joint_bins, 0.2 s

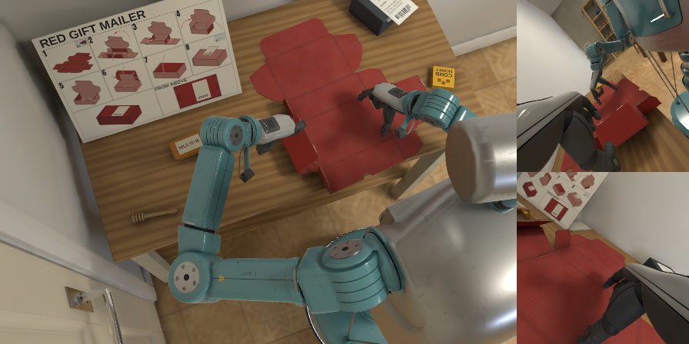R joints 11 14 -34 122 3 -78 39, 414 -65 815, 0 23 -97, 100 8 1, 64, tips 15 -9 124, 15 98 125, 6 44 75. L joints 40 55 -37 111 97 -71 -49, 412 193 915, 0 -14 -99, -7 99 -14, 30, tips 16 -16 108, 16 -78 110, 6 -44 74. Torso joints 299. Base. Camera 41 438 2139, 26 -13 -96, -42 -91 1

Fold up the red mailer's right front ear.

128 145 129 135 153 138 108 130 128 133 127 128 124 123 128 128 128 126 130 128 142 112 142 168 134 127 136 135 128 119 136 128 128 128 128 128 128 128
